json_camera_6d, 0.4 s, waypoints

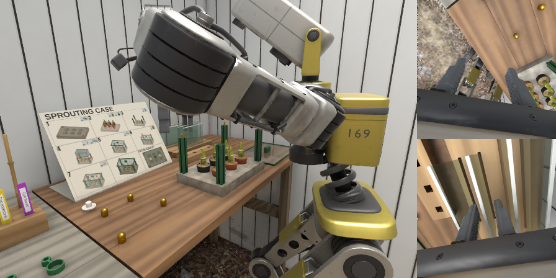R -106 -51 1201, 2 97 25, -79 -14 60, 25. L -97 -34 523, 2 97 25, -13 -24 96, 64. Base. Camera 1156, -2 -97 -25
{"right": {"position": [-0.106, -0.051, 1.201], "rotation": [-0.615, 0.209, -0.761, -0.789, -0.137, 0.599], "gripper": 0.025}, "left": {"position": [-0.097, -0.034, 0.523], "rotation": [-0.991, 0.052, -0.120, -0.129, -0.242, 0.962], "gripper": 0.064}, "base": [0.000, 0.000, 0.000]}

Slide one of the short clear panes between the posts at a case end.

{"right": {"position": [-0.106, -0.050, 1.200], "rotation": [-0.614, 0.208, -0.761, -0.789, -0.139, 0.598], "gripper": 0.000}, "left": {"position": [-0.097, -0.033, 0.523], "rotation": [-0.991, 0.055, -0.119, -0.129, -0.245, 0.961], "gripper": 0.064}, "base": [-0.001, 0.000, 0.000]}
